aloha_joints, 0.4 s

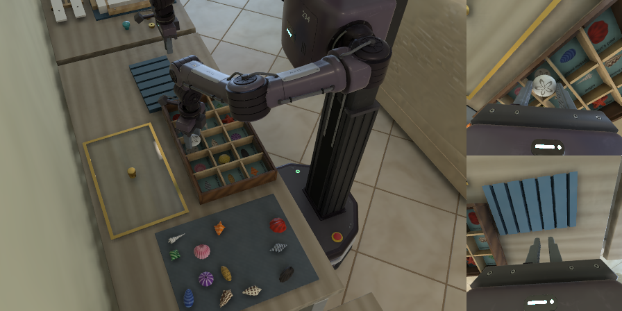R joints 102 80 -114 104 -77 -1 -66, 410 -423 132, 0 0 -100, 0 -100 0, 16. L joints 88 1 -112 80 -68 1 -56, 450 -43 65, 0 0 -100, -71 -70 0, 48. Torso joints 793. Base. Camera 688 898 1198, -23 -57 -79, -93 37 0
[1.534, 0.026, -1.946, 1.392, -1.193, 0.025, -0.984, 0.44, 1.779, 1.388, -1.992, 1.813, -1.346, -0.018, -1.155, 0.15, 0.793, 0.000, 0.000, 0.000]

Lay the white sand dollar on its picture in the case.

[1.530, 0.028, -1.950, 1.394, -1.187, 0.018, -0.986, 0.42, 1.779, 1.389, -1.993, 1.811, -1.345, -0.017, -1.157, 0.15, 0.793, 0.000, 0.000, 0.000]
